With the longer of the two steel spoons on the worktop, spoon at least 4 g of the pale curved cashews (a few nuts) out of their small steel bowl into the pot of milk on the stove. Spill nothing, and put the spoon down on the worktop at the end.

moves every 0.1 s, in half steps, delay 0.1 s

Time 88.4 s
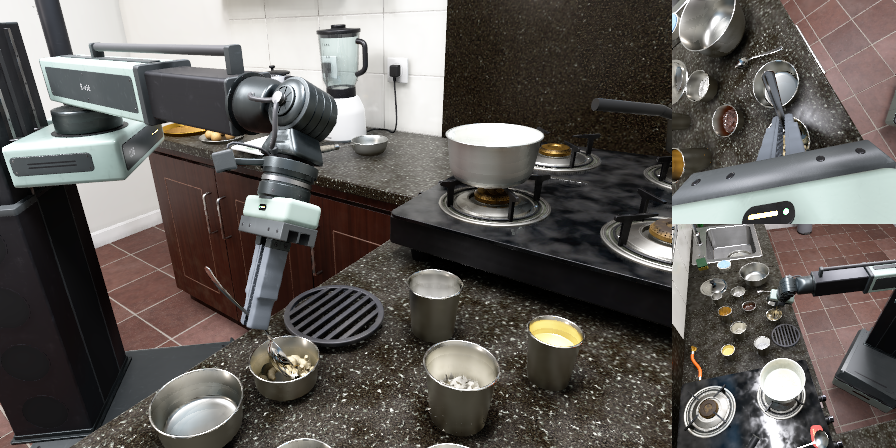C524 R471586365474585455440523577007e470529413

R506500506502500501500
R506500506
R506502506
R506502506
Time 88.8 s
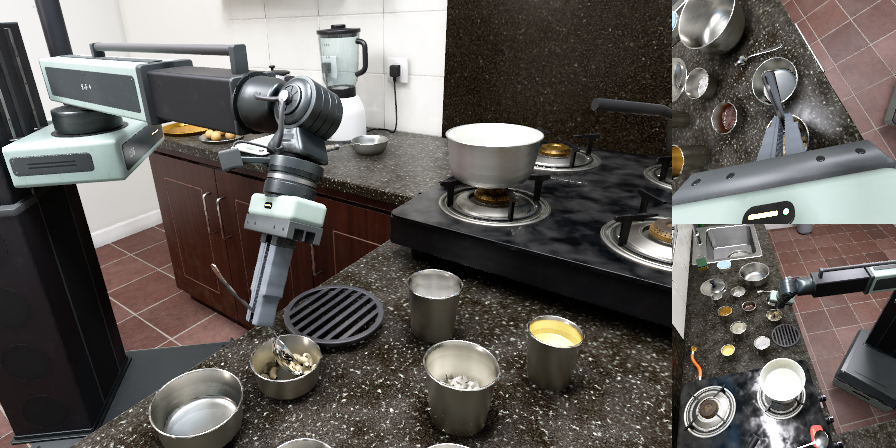C524 R472586367473585455440522577007e472529414

R506502506
R506502506
R506502506
R506500506
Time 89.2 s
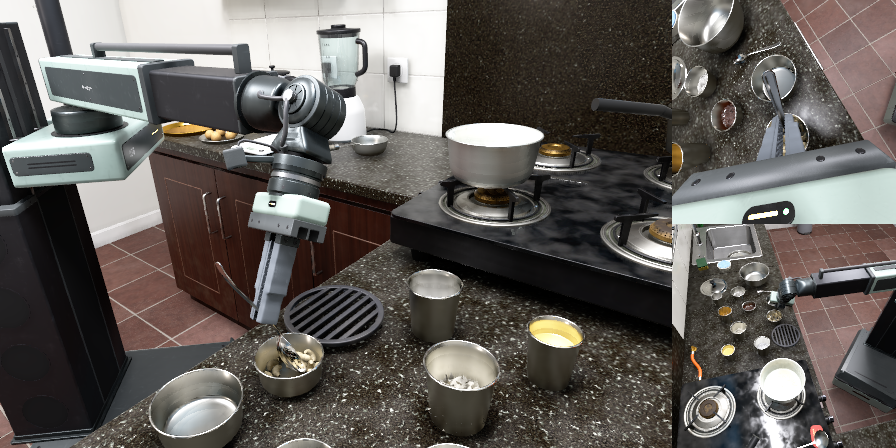C524 R473586368474585455440522577007e473529415

R504500505
R502502504501500498500
R498504503498502492500
R493504505497504485500
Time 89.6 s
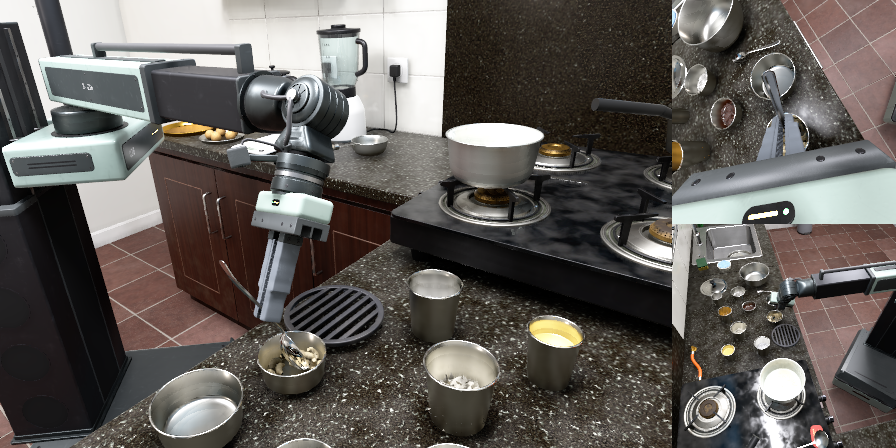C524 R474586369474585455441523577007e473529416

R488504505497504482500
R488502505495506481500
R486506504499508474500
R483510502502508469500
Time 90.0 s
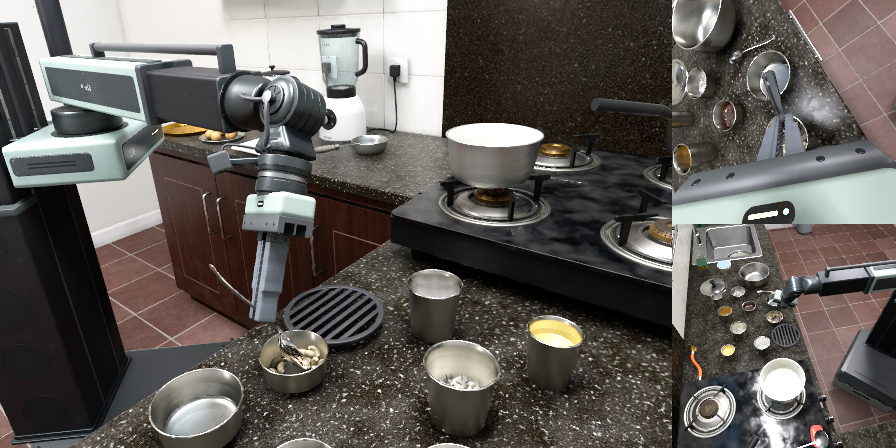C524 R472587370483587453447532578007e465529419

R484512500507508467500
R487512499512508468500
R488512497515506470500
R489510496518504473500
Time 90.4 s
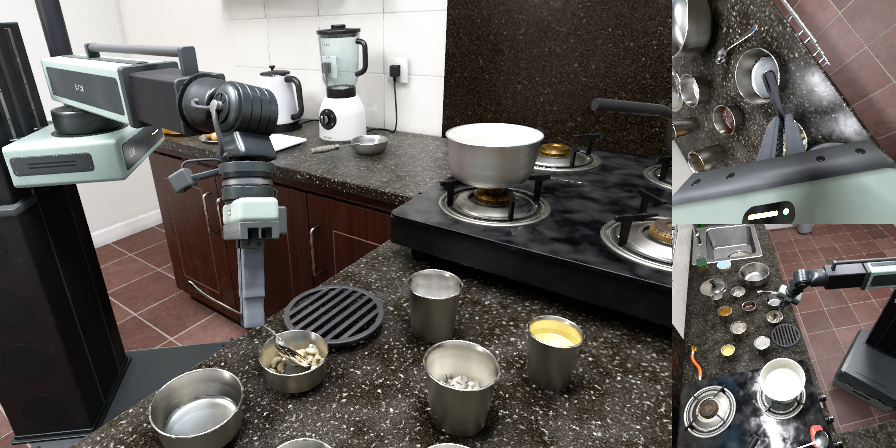C524 R469590370502591458461540583007e451529417

R491510492521502475500
R493508492524500479500
R495508488524494482500
R499506486526490487500
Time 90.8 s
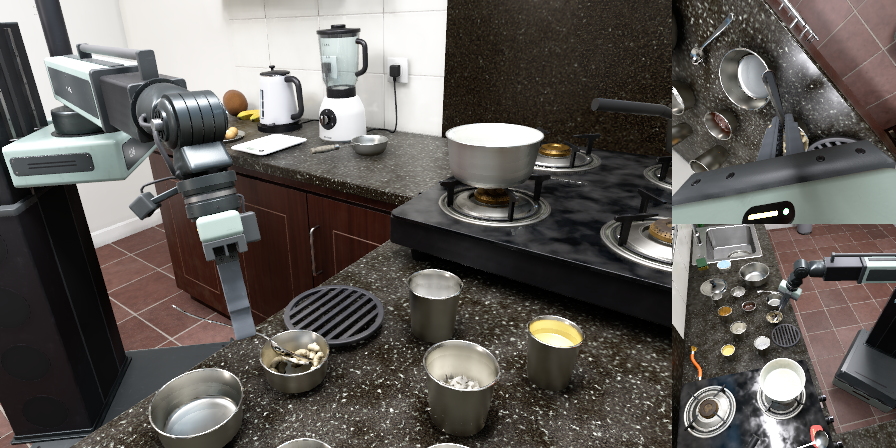C524 R467592368519594472469533589007e440529408

R502506485523486492500
R502504485519486495500
R501502487517486498500
R501500487517484498500
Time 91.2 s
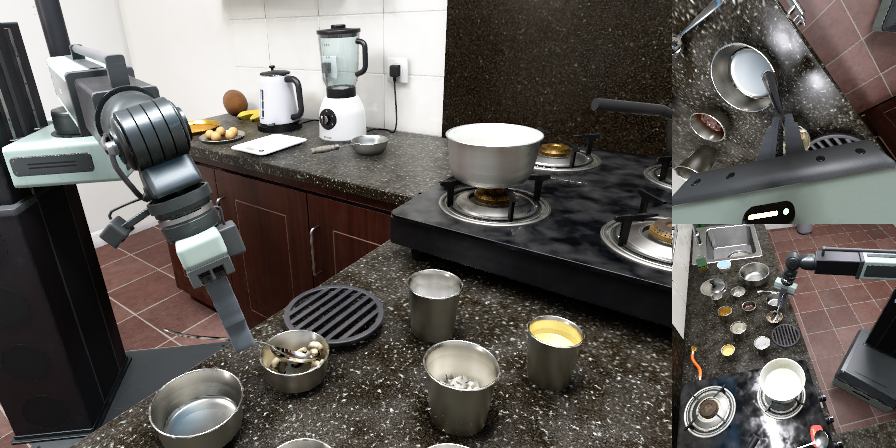C524 R467593365527596490463520591007e436529393

R502496485521482496500
R500490484524484491500
R497484489521494484500
R491478499516506479500
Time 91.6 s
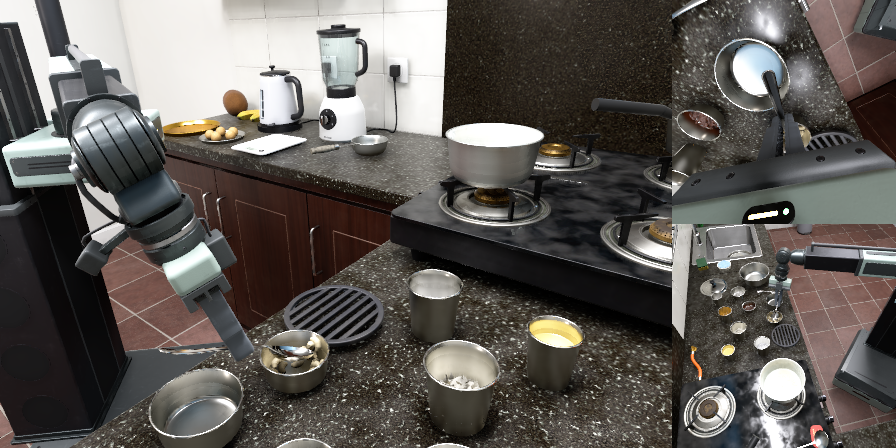C524 R467592362531595509452507587007e435529378

R486472504513516477500
R482470503514522476500
R485474503512522479500
R487480502508516486500
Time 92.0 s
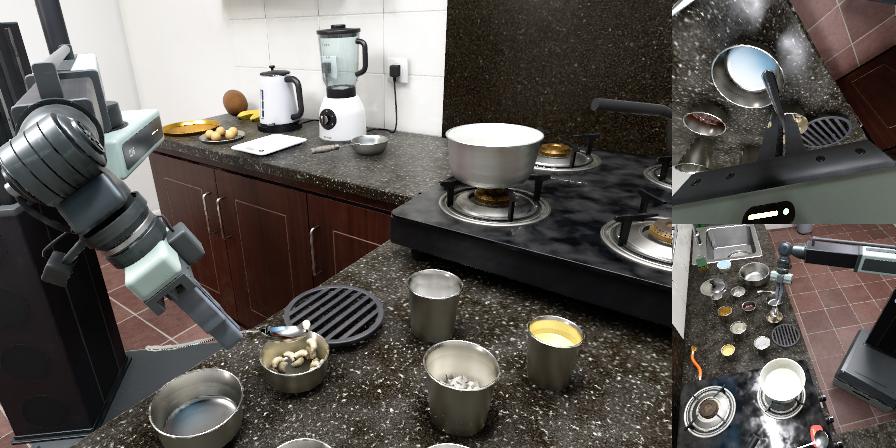C524 R464587362547587515462504592007e423529375

R490482501509514489500
R488482500509514489500
R488478505510518487500
R489474507511522485500
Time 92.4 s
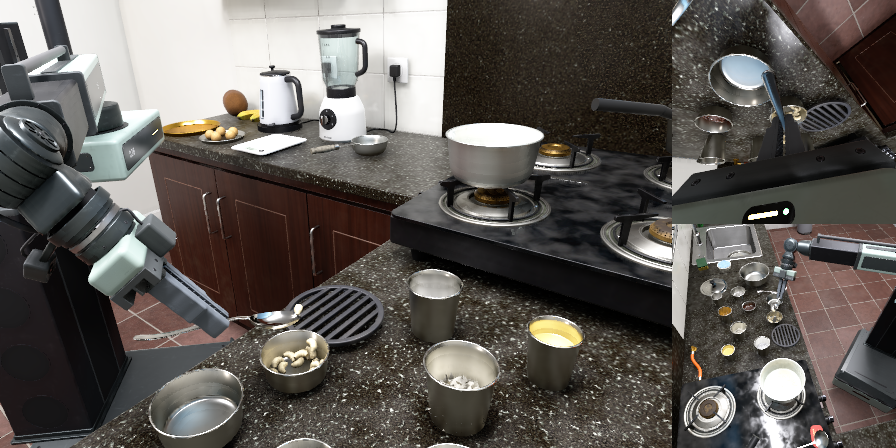C524 R462583362557581515474501596007e414529376

R491474508511522485500
R495478509510520487500
R497486505507512492500
hold
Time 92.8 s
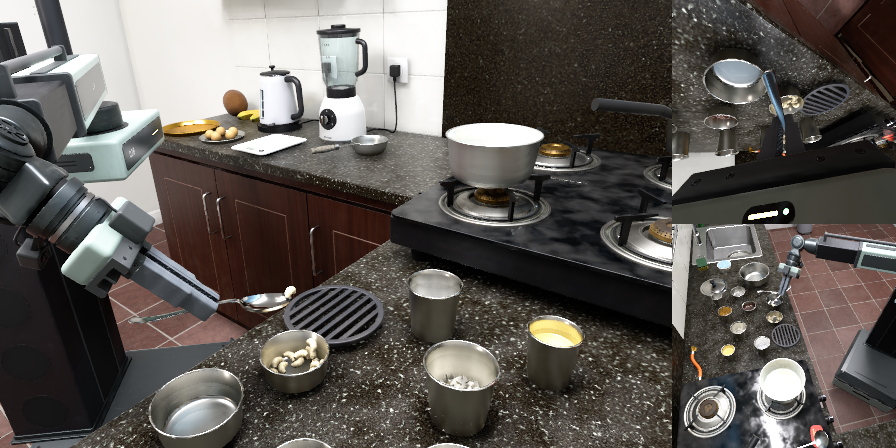C524 R460578364568573510490495599007e406529381

hold
R500500500500500500500
hold
hold
R500496500
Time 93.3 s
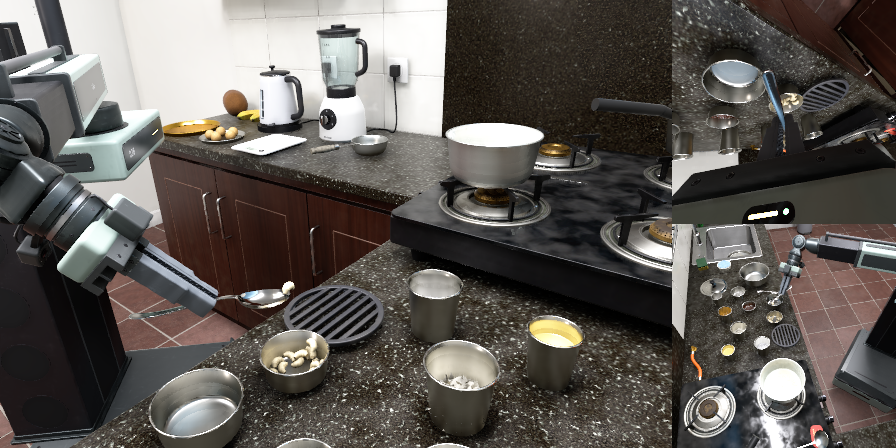C524 R460577364569572510491494599007e405529381

R500486500e499486502
R500474500e501474503
R500462500e499464502
R500450500e496458502
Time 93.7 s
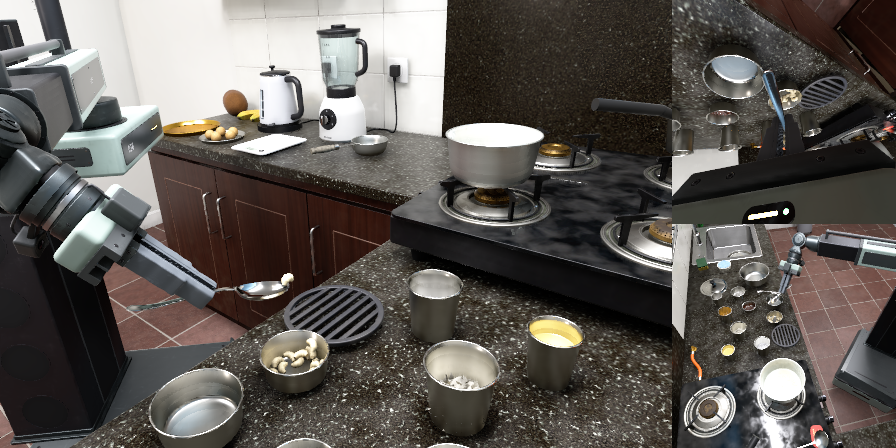C524 R460573364569572510491494599007e405526381

R500442500e493456500
R499444502e495456501
R500450500e499456502
R502450501e499456502
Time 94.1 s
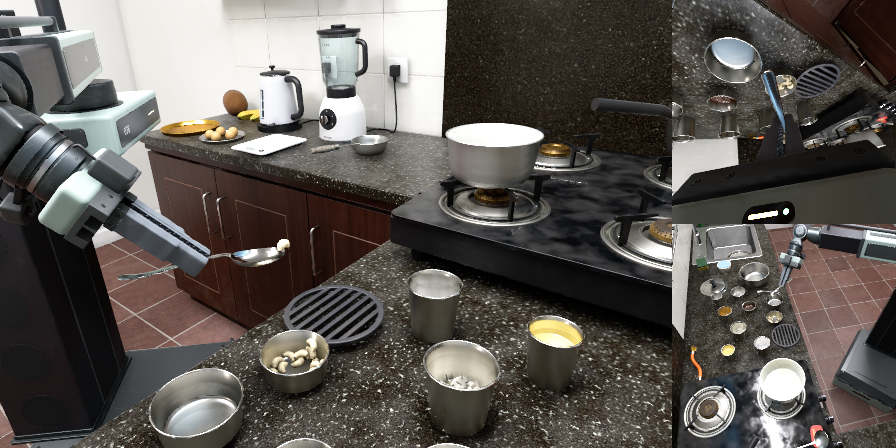C524 R459563364570571510491494599007e405516381

R502450501e499458502
R500450500e499456502
R500450500e497456501
R500450500e499458502
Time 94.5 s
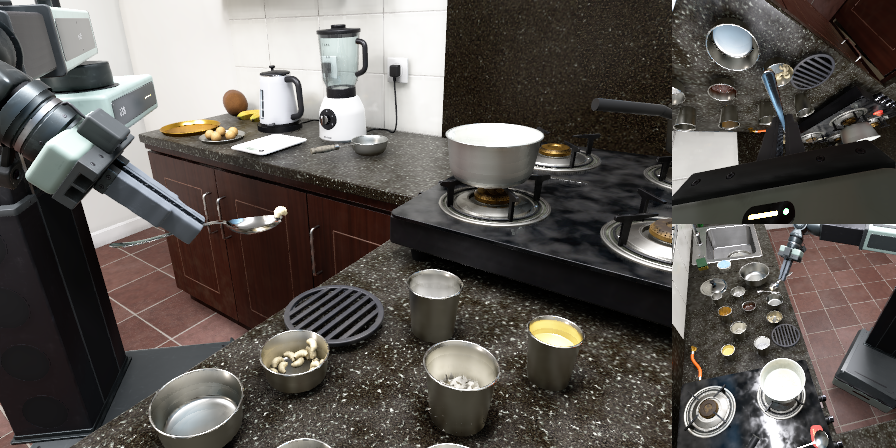C524 R460553364570571510491494599007e405506381

R500450500e497456501
R500450500e499456502
R500452500e499456502
R500458500e503456502
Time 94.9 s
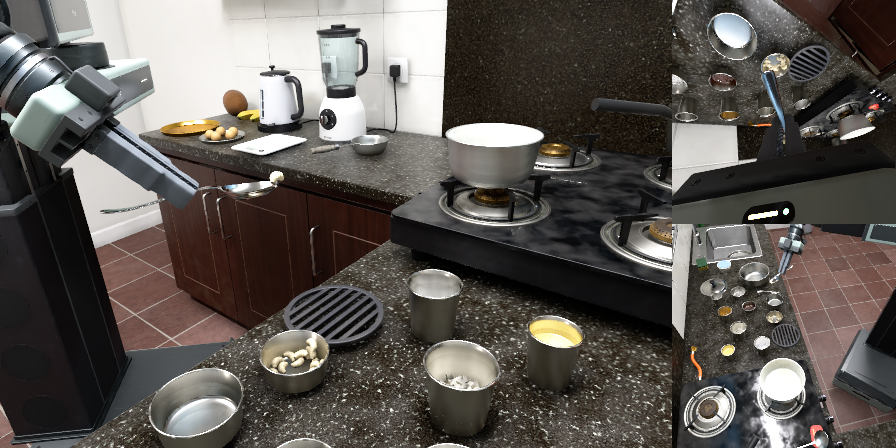C524 R460543364570571510491494599007e405496381

R500470500e505464503
R500486500e503482502
hold
R500500500
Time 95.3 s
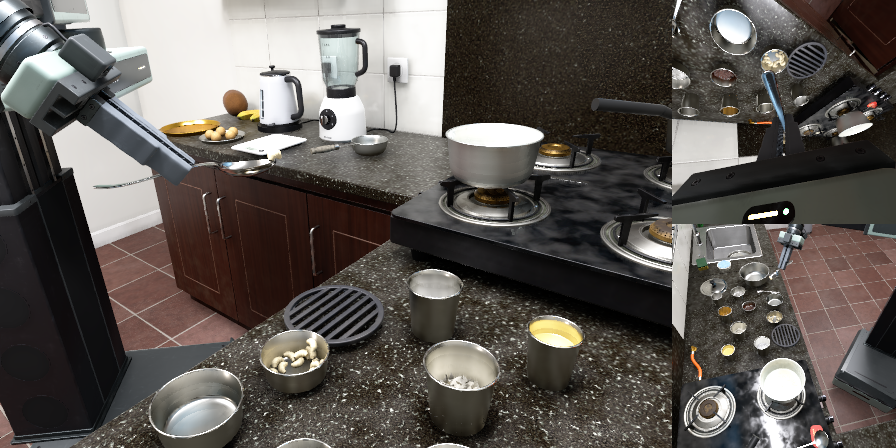C524 R460538364568572510491494599007e406489381

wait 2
R517488514501498494500
R536476530503494488500
R556466546504490481500
R573460558503486479500
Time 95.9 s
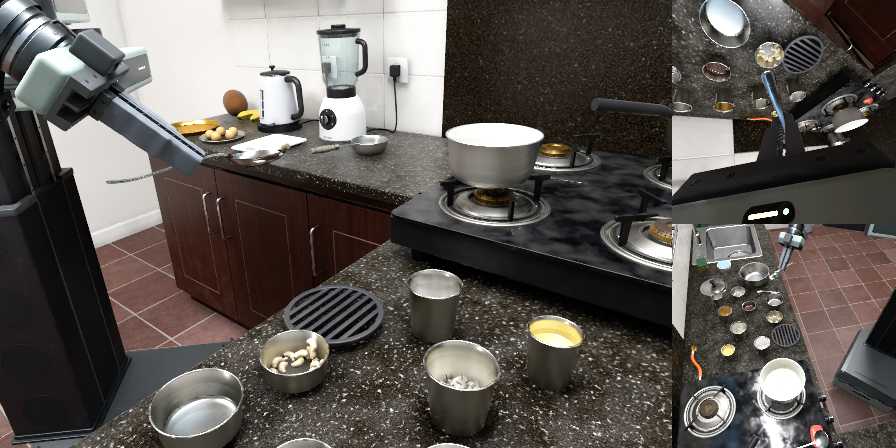C524 R463535368572569512489494599007e407489383

R581470568503484483500
R580484569502484492500
R582492570502484497500
R581496568501484498500
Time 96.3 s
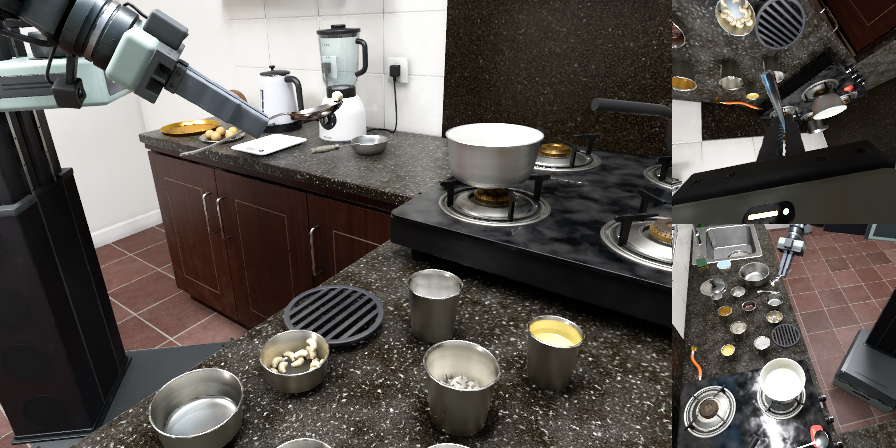C524 R480530382577560522477493597007e418489390

R581498568501484498500
R580498569500484500500
R580498569500486500500
R581498568500486500500
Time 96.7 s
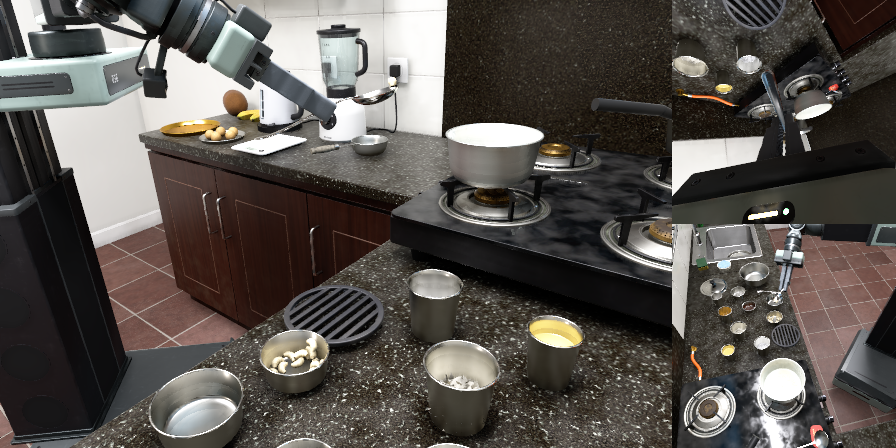C524 R498529397574560531466493594007e435489397

R579502567497486501500
R579506567495486501500
R578512566491488504500
R578518566488490505500
